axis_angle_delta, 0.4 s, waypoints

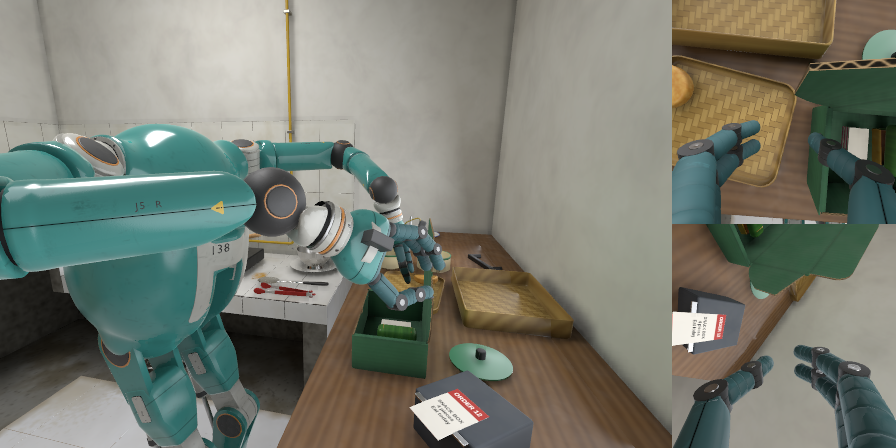R 589 -201 268, 68 56 -48, 11 57 81, 22, tips 0 -20 146, 12 19 147, -12 19 147. L 532 228 109, 30 3 -95, 11 -99 0, 52, tips 0 35 145, 12 -34 146, -12 -34 146. Base. Camera 596 -640 436, -28 93 -22, 96 29 0

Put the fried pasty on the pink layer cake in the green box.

right position: 0.0 0.0 0.0; gripper: 2.1; index: 0.0 0.0 0.0; middle: 0.0 0.0 0.0
left position: 3.7 14.5 -1.2; rotation: -0.02 -0.05 1.00 2.9; gripper: 5.3; index: 0.0 -0.1 0.0; middle: 0.0 -0.1 0.0
base: 0.0 0.0 0.0
